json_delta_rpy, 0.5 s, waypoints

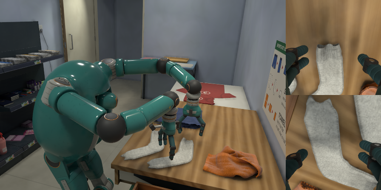R 479 -96 921, 0 5 -100, -53 85 4, 90, tips 0 -54 145, 12 53 146, -12 53 147. L 560 103 922, 3 -3 -100, 100 -8 3, 86, tips 0 52 146, 12 -51 147, -12 -51 146. Base. Camera 623 -974 1476, -27 91 -33, 96 29 3

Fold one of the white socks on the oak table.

{"right": {"position": {"x": 4.5, "y": 3.2, "z": 2.6}, "rotation": {"roll": -2.1, "pitch": 0.0, "yaw": 14.2}, "thumb": {"thumb_x": 0.0, "thumb_y": 0.3, "thumb_z": 0.0}, "index": {"index_x": 0.0, "index_y": 0.1, "index_z": -0.1}, "middle": {"middle_x": 0.0, "middle_y": 1.0, "middle_z": -0.3}}, "left": {"position": {"x": 0.9, "y": -3.9, "z": 3.5}, "rotation": {"roll": 1.8, "pitch": 1.4, "yaw": 14.8}, "thumb": {"thumb_x": 0.0, "thumb_y": 0.1, "thumb_z": -0.1}, "index": {"index_x": 0.0, "index_y": -0.5, "index_z": -0.4}, "middle": {"middle_x": 0.0, "middle_y": 0.0, "middle_z": 0.1}}, "base": {"forward": 0.0, "left": -0.1, "turn_left": 0.0}}
